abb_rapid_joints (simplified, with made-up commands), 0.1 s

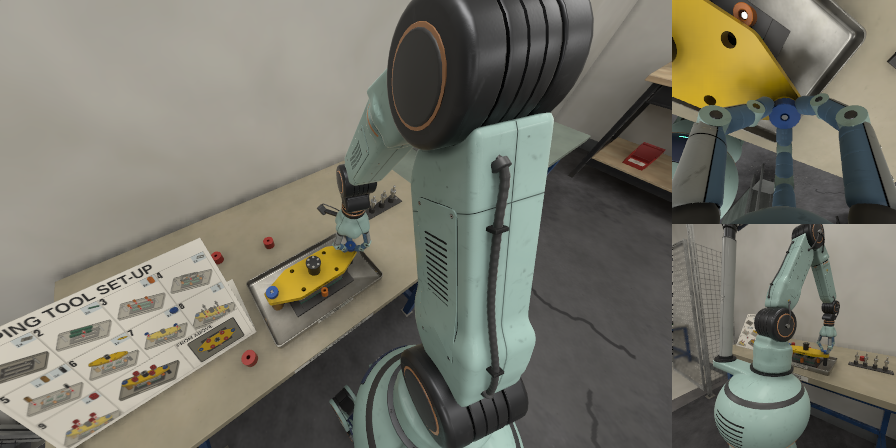R joints 16 15 127 4 31 70, 351 -105 102, 0 0 -100, 1 -100 0, 25, tips 0 -20 146, 18 10 146, -17 10 146. Torso joints 287. Base. Camera 35 166 694, 53 -37 -77, -57 -82 0
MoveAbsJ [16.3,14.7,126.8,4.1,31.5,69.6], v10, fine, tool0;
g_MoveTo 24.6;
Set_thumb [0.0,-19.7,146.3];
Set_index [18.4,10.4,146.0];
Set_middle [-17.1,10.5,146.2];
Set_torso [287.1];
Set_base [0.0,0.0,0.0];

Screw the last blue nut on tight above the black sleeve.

MoveAbsJ [16.2,14.7,126.8,3.9,31.4,96.8], v10, fine, tool0;
g_MoveTo 9.8;
Set_thumb [0.0,-4.4,138.6];
Set_index [0.4,1.4,136.0];
Set_middle [0.9,-1.8,135.4];
Set_base [0.0,0.2,0.0];
